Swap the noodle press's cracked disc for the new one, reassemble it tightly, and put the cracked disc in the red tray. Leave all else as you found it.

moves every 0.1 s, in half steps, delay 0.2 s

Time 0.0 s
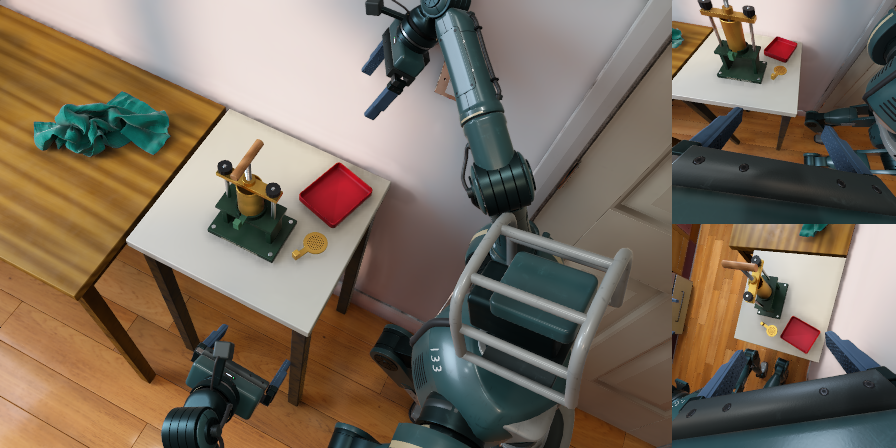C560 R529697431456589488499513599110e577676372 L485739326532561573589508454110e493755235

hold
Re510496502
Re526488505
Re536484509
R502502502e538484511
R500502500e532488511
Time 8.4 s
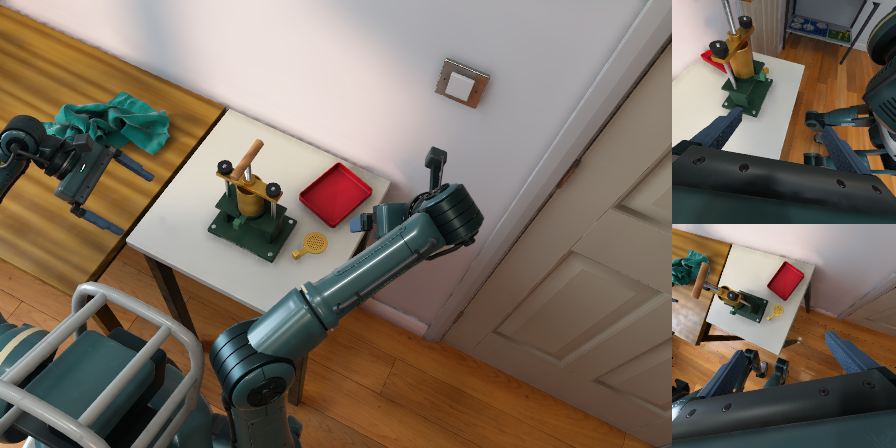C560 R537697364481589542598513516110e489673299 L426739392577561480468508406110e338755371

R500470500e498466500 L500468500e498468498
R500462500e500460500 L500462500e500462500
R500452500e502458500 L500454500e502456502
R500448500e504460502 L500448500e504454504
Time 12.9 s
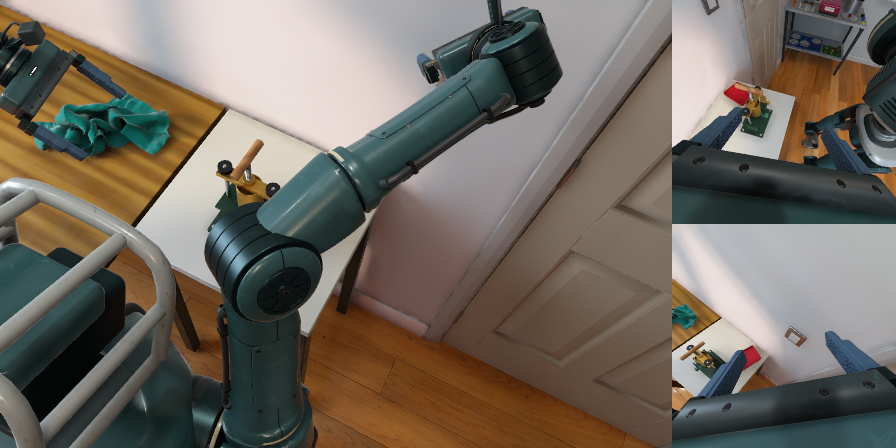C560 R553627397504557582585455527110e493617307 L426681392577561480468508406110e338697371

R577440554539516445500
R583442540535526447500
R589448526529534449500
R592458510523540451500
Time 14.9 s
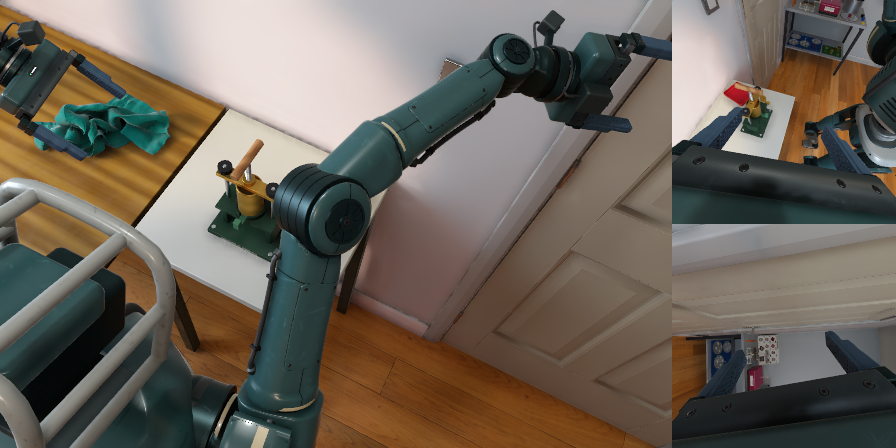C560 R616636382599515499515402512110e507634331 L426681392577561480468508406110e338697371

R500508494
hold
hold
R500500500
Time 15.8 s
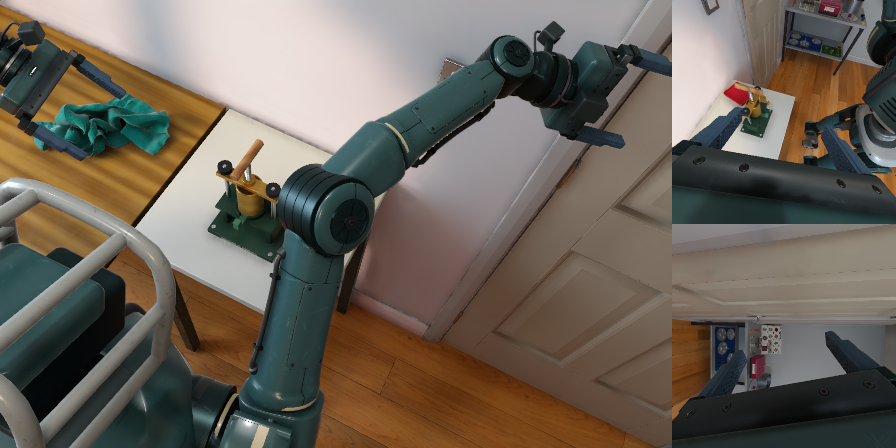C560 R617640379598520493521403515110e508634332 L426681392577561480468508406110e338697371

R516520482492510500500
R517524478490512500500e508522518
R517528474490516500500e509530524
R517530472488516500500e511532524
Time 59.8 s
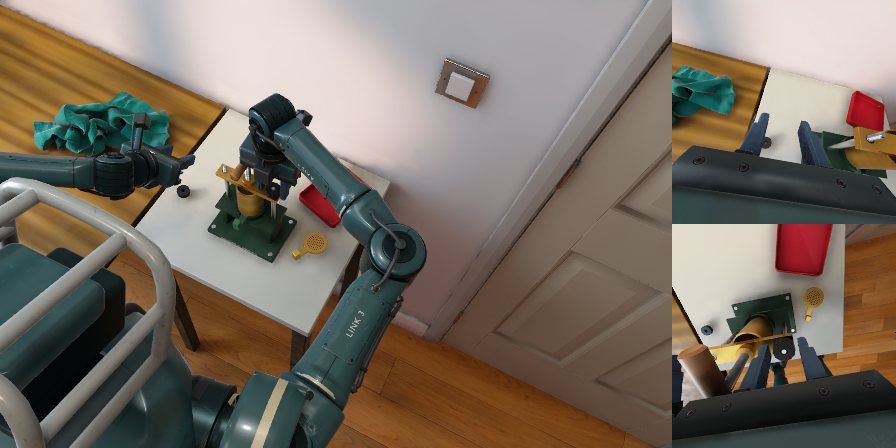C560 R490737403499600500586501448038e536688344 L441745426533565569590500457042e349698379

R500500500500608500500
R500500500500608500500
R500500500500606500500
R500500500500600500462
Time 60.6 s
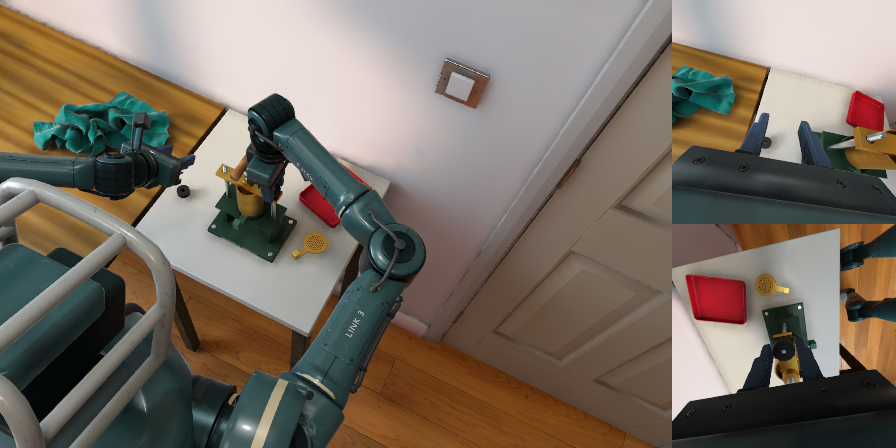C560 R490737403499600500454500411029e535688344 L441745426533565569590500457042e349698379

R500500500500394500500
R500500500500392500500
R500500500500392500500
R500500500500392500500
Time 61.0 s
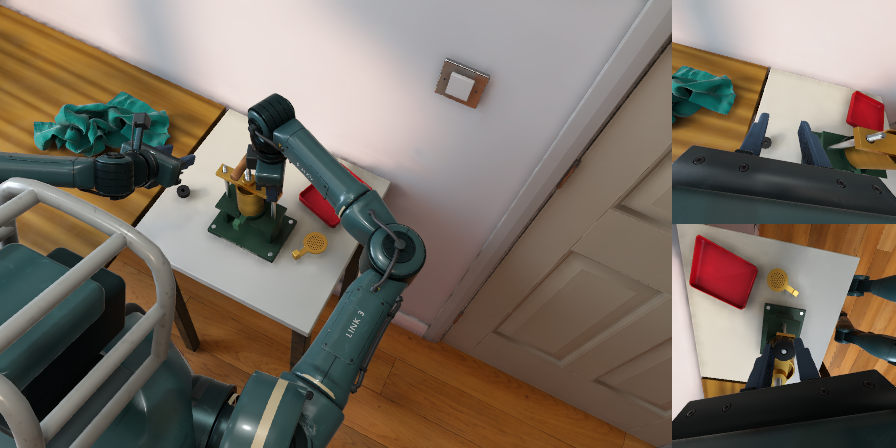C560 R490737403499600500502500400028e535688344 L441745426533565569590500457042e349698379

R500500500500392500500
R500500500500392500500
R500500500498392500500
R500500500498392500500
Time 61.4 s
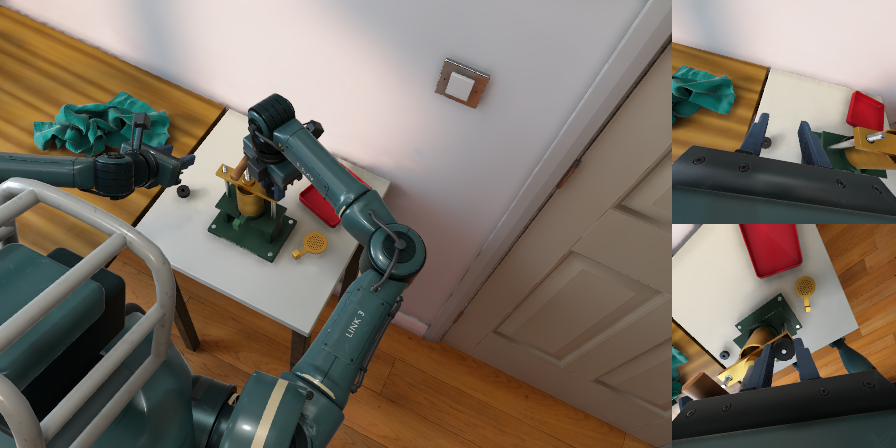C560 R490737403499600501574501433028e536688344 L441745426533565569590500457042e349698379

R500500500500392500500
R500500500500390500500
R500500500500392500500
R500500500500392500500
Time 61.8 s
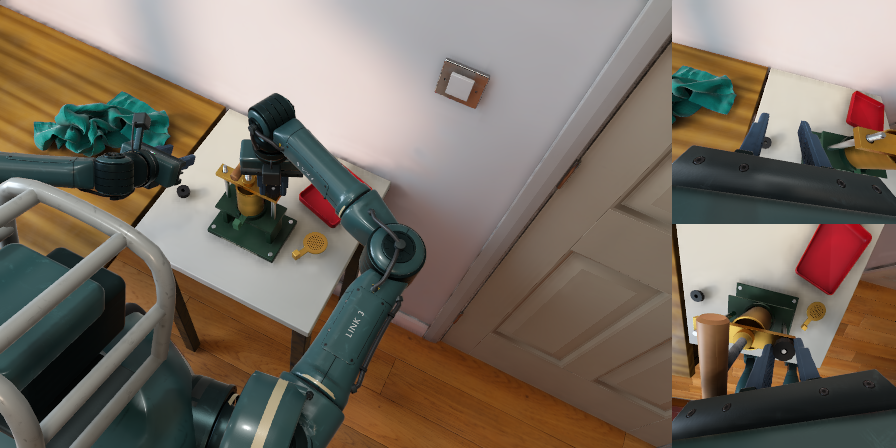C560 R490737403499600500600501508028e535688344 L441745426533565569590500457042e349698379

R500500500500392500500
R500500500500392500500
R500500500500392500500
R500500500500392500500
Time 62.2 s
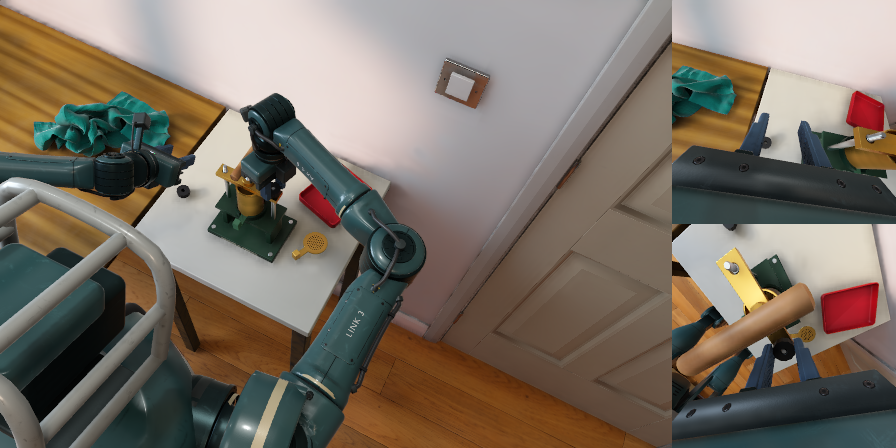C560 R490737403499600500562500578028e535688344 L441745426533565569590500457042e349698379

R500500500500392500500
R500500500500392500500
R500500500500392500500
R500500500500392500500
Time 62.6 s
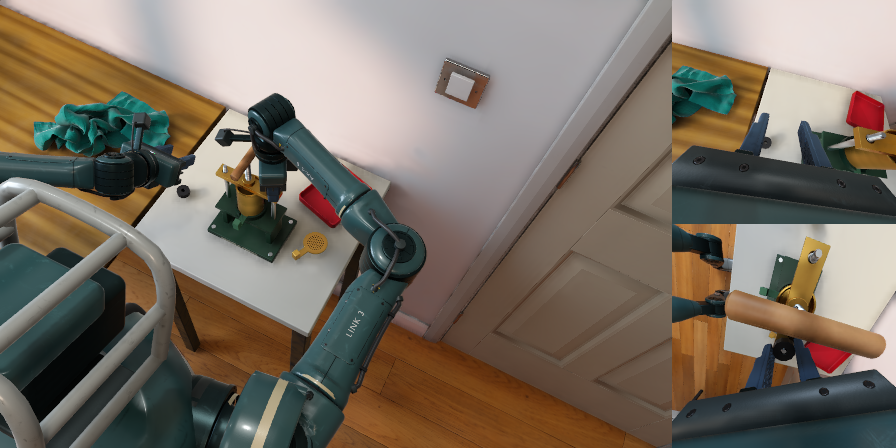C560 R490737403499600500485499599028e536688344 L441745426533565569590500457042e349698379

R500500500500392500500
R500500500500390500500
R500500500500390500500
R500500500500392500500
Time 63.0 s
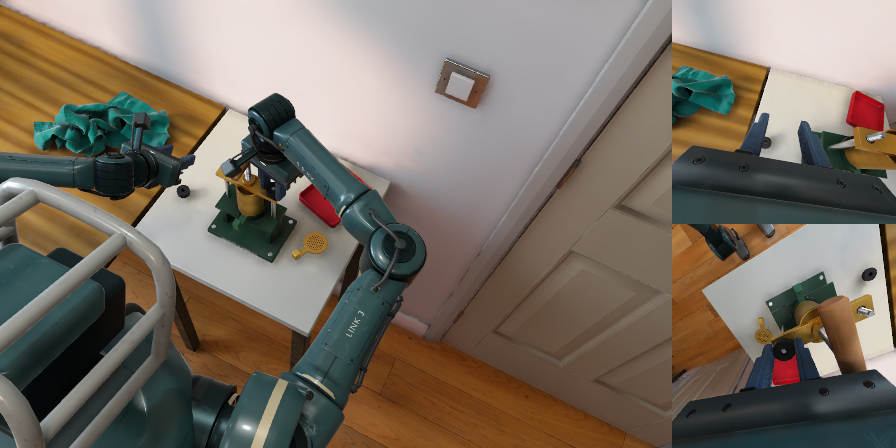C560 R490737403499600500418499557028e536688344 L441745426533565569590500457042e349698379

R500500500500392500500
R500500500500400500500
R500500500500438500500
R500500500500478500500
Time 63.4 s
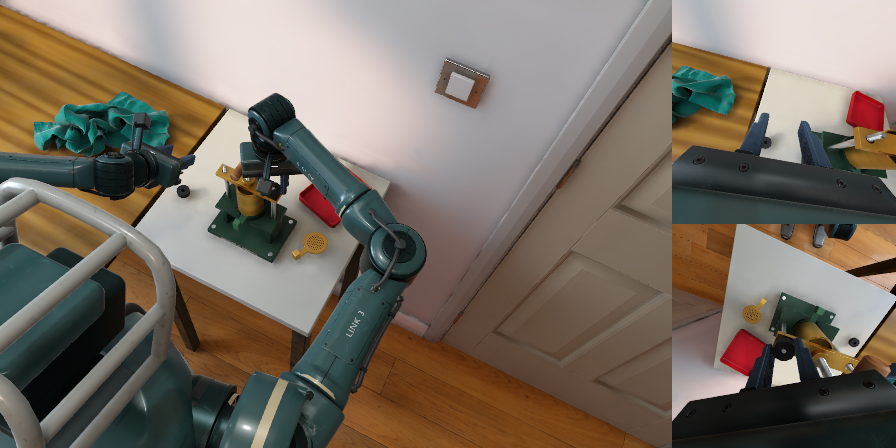C560 R490737403499600500402499479028e536687344 L441745426533565569590500457042e349698379

hold
hold
R500500500500498500510
R500500500500504500500
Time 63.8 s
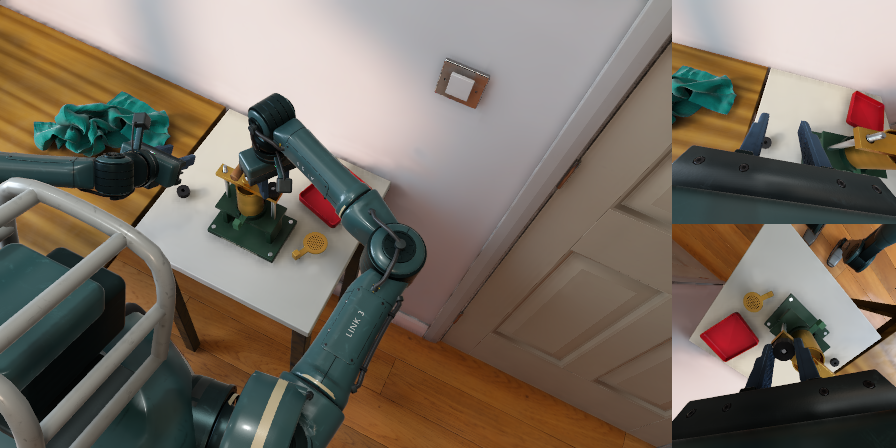C560 R490737403499600500412499452028e536687344 L441745426533565569590500457042e349698379

R500500500500542500500
R500500500500584500500
R500500500500604500500
R500500500500608500500
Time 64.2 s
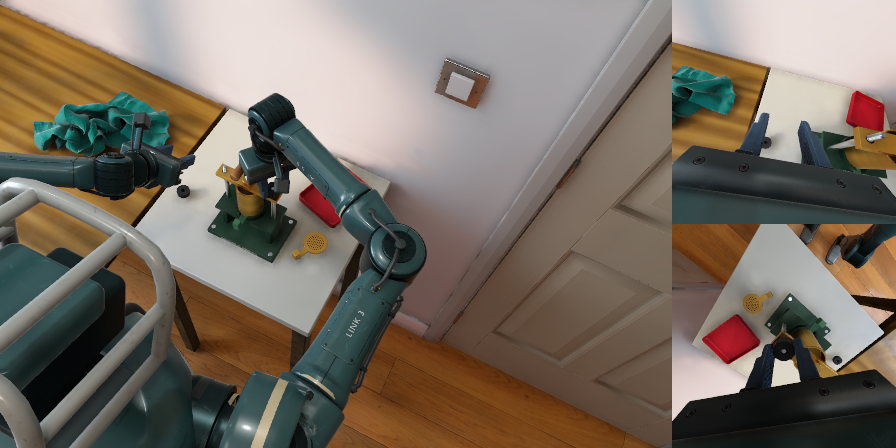C560 R490737403499600500407499464028e536687344 L441745426533565569590500457042e349698379

R500500500500608500500
R500500500500608500500
R500500500500608500500
R500500500500608500500
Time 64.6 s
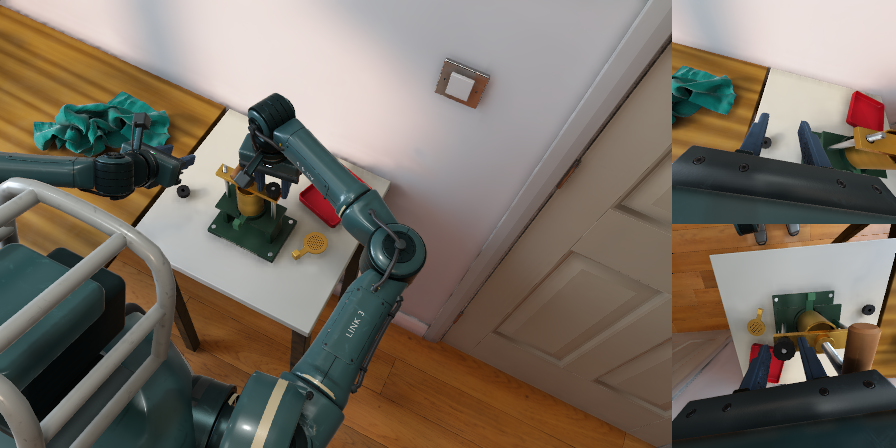C560 R490737403499600500409499542038e536688344 L441745426533565569590500457042e349698379

R500500500500608500500
R500500500500608500500
R500500500500606500500
R500500500500606500500
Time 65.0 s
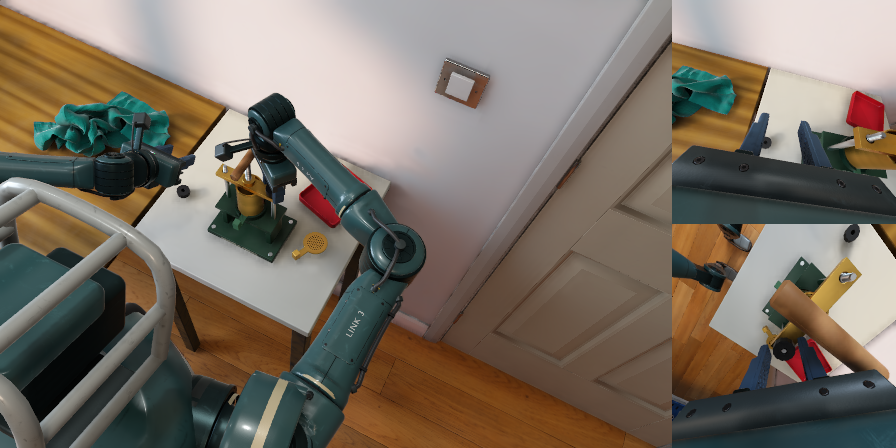C560 R490737403499600500468500595038e535688344 L441745426533565569590500457042e349698379

R500500500500608500500
R500500500500608500500
R500500500500608500500e500494500
R500500500500608500500
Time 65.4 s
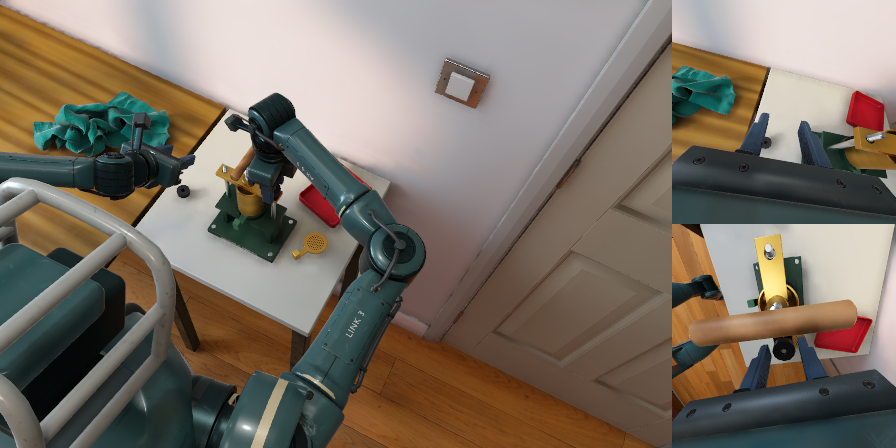C560 R490737403499600500547500588038e535688344 L441745426533565569590500457042e349698379

R500500500500608500500
R500500500500608500500
R502500500500608500500
R500500500500606500500
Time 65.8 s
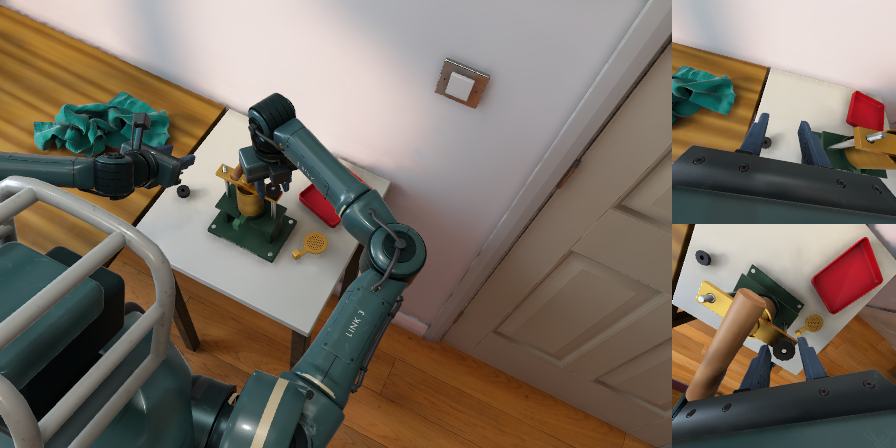C560 R490737403499600500596501527038e536688344 L441745426533565569590500457042e349698379

R500500500500606500500
R500500500500608498500
R500500500500608500500
R500500500500608500500
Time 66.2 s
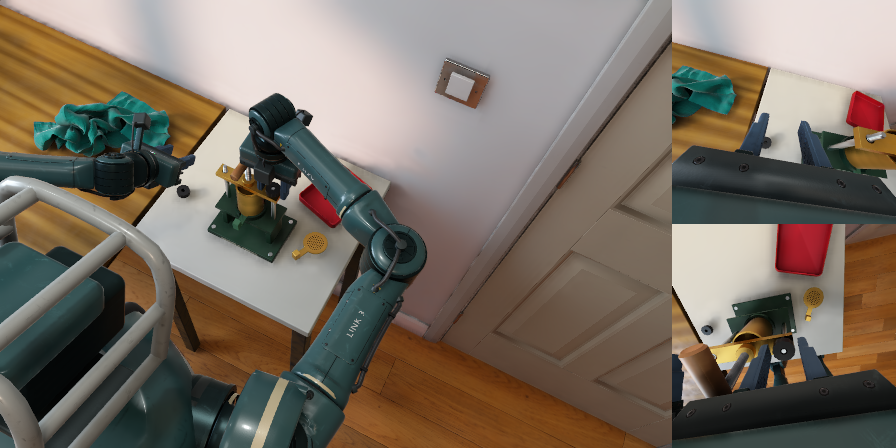C560 R490737403499600500586501448038e536688344 L441745426533565569590500457042e349698379

R500500500498608500500
R500500500498608500500
R500500500500608500500
R500500500500600500462
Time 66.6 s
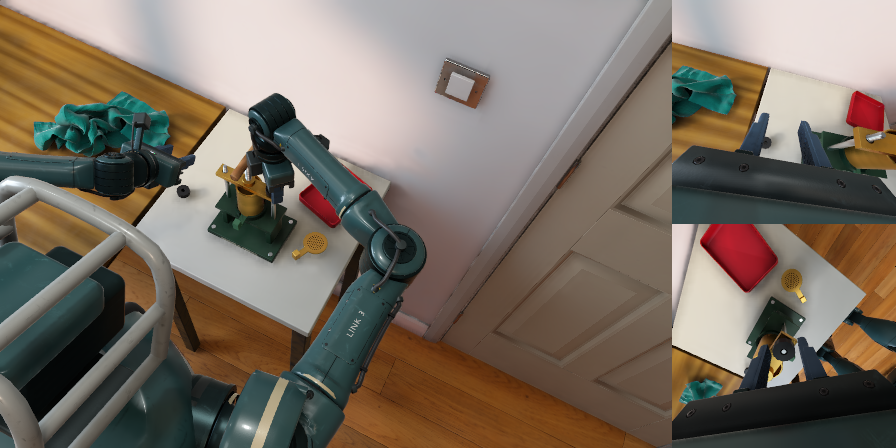C560 R490737403499600500521500402038e535688344 L441745426533565569590500457042e349698379

R500500500500566500500
R500500500500524500500
R500500500500464500500
R500500500500416500500
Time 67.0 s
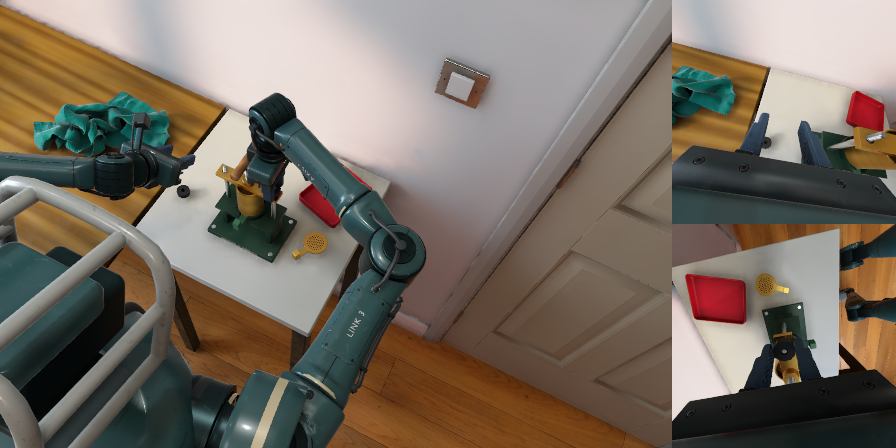C560 R490737403499600500454499411029e535688344 L441745426533565569590500457042e349698379

R500500500500396500500
R500500500500392500500
R500500500500392500500
R500500500500392500500
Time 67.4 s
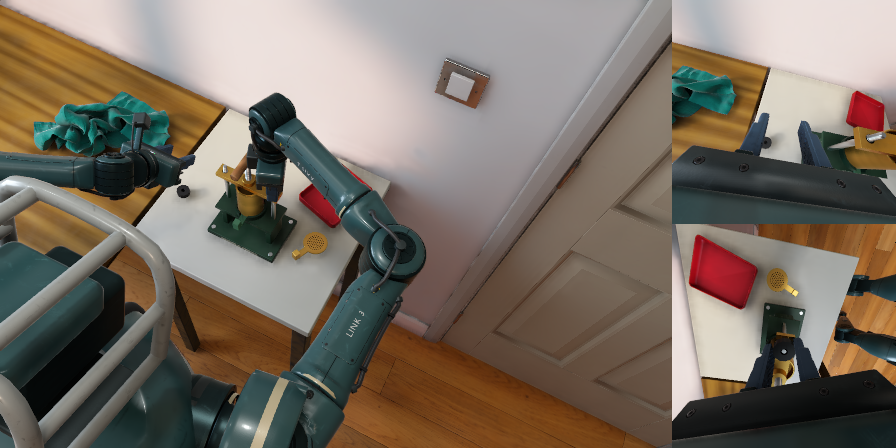C560 R490737403499600500502500400028e535688344 L441745426533565569590500457042e349698379

R500500500500392500500
R500500500500390500500
R500500498500390500500
R500500498500392500500
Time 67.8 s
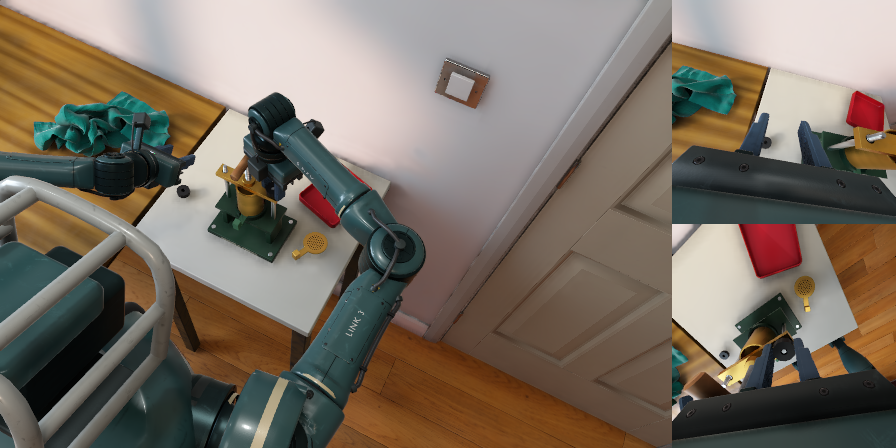C560 R490737403499600500574501433028e535688344 L441745426533565569590500457042e349698379

R500500498500392500500
R500500498500392502500
R500500498500392500500
R500500498500392500500 L500500500
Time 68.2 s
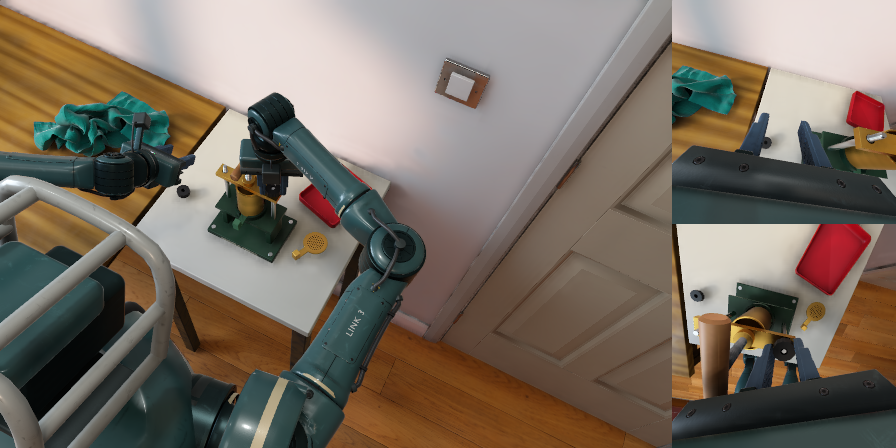C560 R490737403499600500600501509028e535688344 L441745426533565569590500457042e349698379

R502500498498392502500
R502500498498392500500
R502500500500392500500
R502500500498392500500
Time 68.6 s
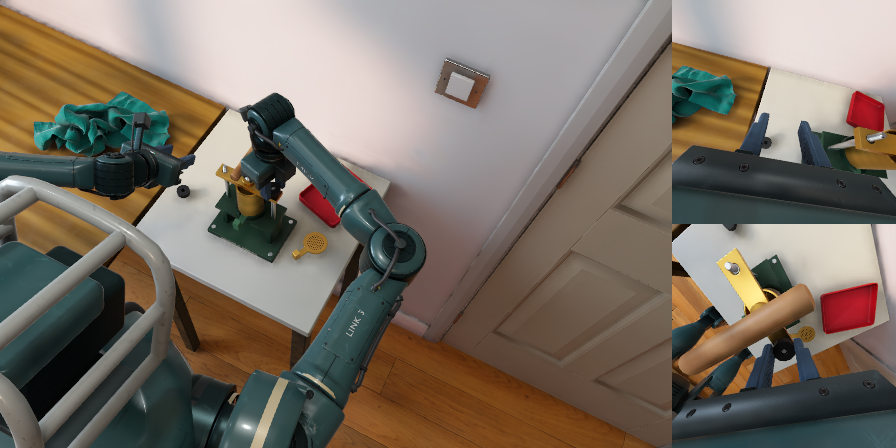C560 R490737403499600500562500579028e535688344 L441745426533565569590500457042e349698379

R502500500498392500500
R502500500500392500500
R502500500500392500500
R502500500498392500500
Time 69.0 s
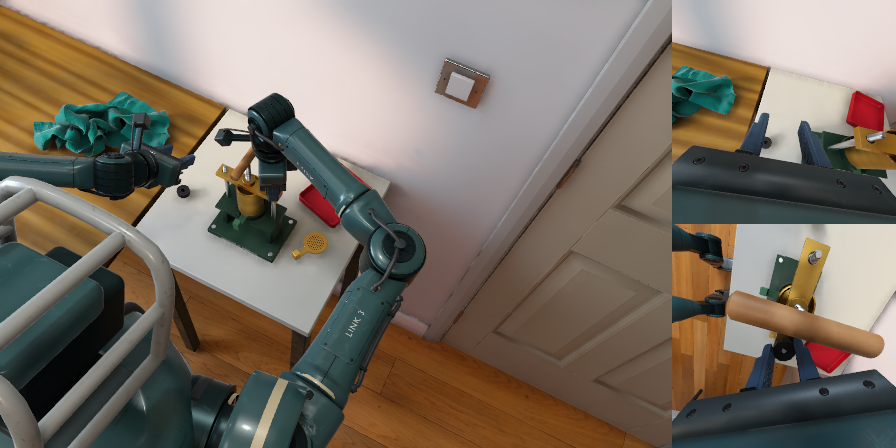C560 R490736403499600501485499599028e535687344 L441745426533565569590500457042e349698379

R502500500498392500500
R502500500500392500500
R502500500500392500500
R502500500500392500500
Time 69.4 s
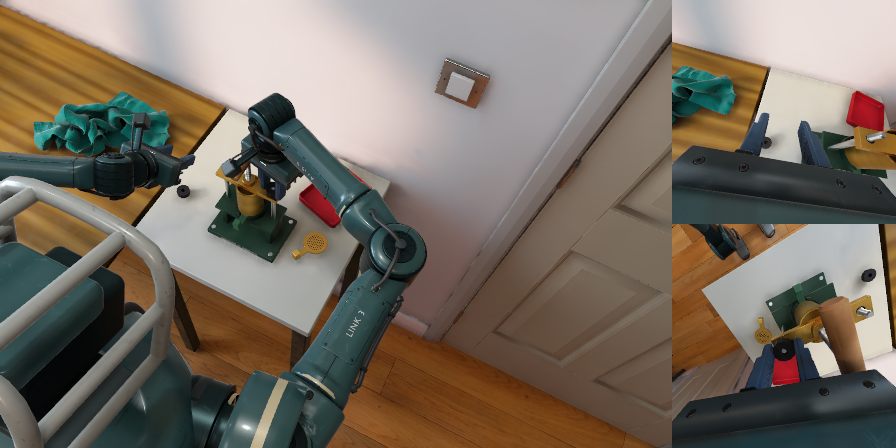C560 R490736403499600500418499557028e536687344 L441745426533565569590500457042e349698379

R500500500500392500500
R500500500500400500500
R500500500500436500500
hold
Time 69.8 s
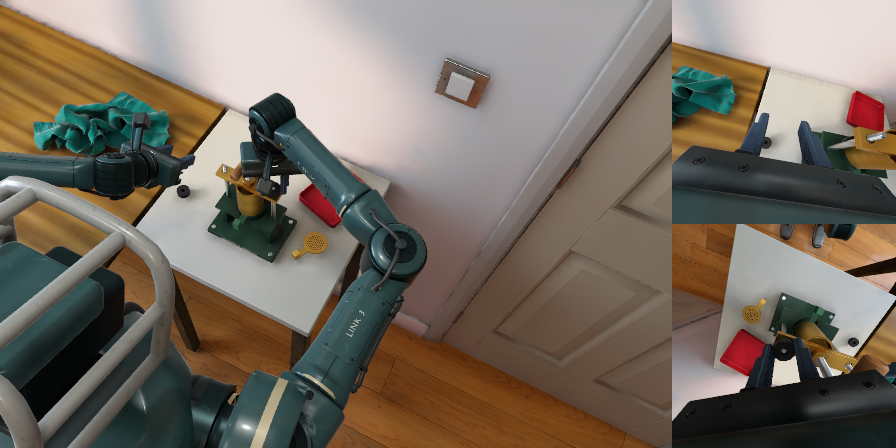C560 R490736403499600500402499479028e536687344 L441745426533565569590500457042e349698379

hold
hold
R500500500500498500510
R500500500500504500500
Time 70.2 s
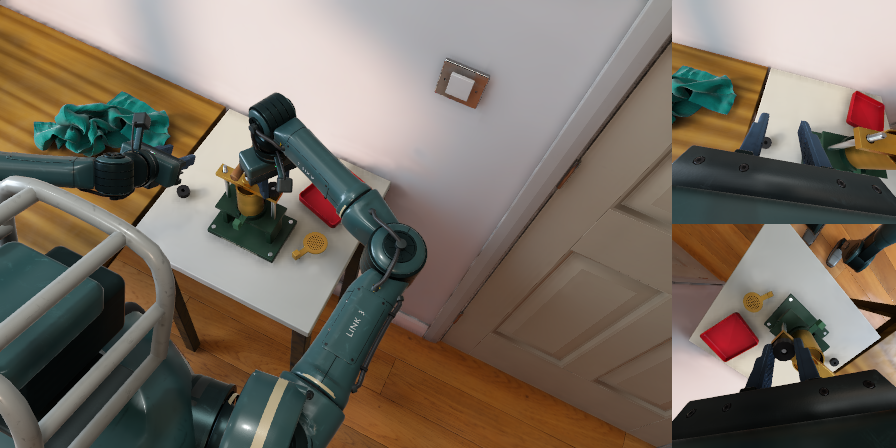C560 R490736403499600500412499453028e536687344 L441745426533565569590500457042e349698379

R500500500500542500500
R500500500500584500500
R500500500500604500500
R500500500500608500500
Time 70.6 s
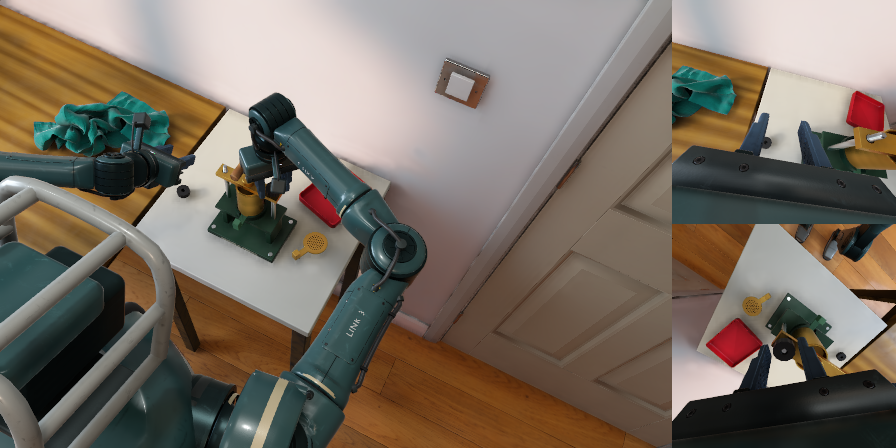C560 R490736403499600500404499472038e536687344 L441745426533565569590500457042e349698379

R500500500500608500500
R500500500500608500500
R500500500500608500500
R500500500500606500500
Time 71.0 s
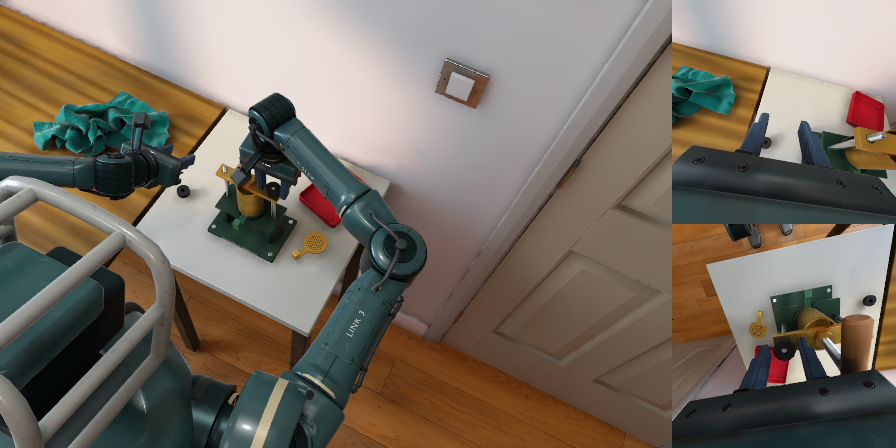C560 R490736403499600500414499551038e536687344 L441745426533565569590500457042e349698379

R500500500500606500500
R500500500500608500500
R500500500500608500500
R500500500500608500500
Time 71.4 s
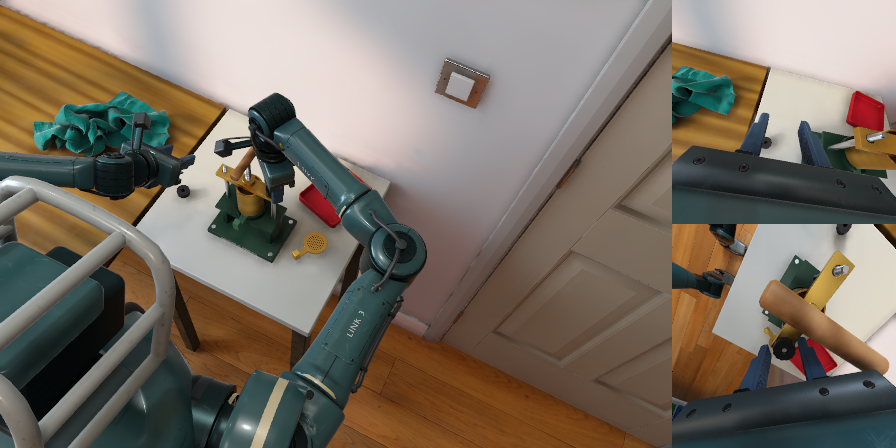C560 R490736403499600500477499597038e536688344 L441745426533565569590500457042e349698379

R500500500500608500500
R500500500500608500500
R500500500500608500500e500492500 Le498500500
R500500500500608500500
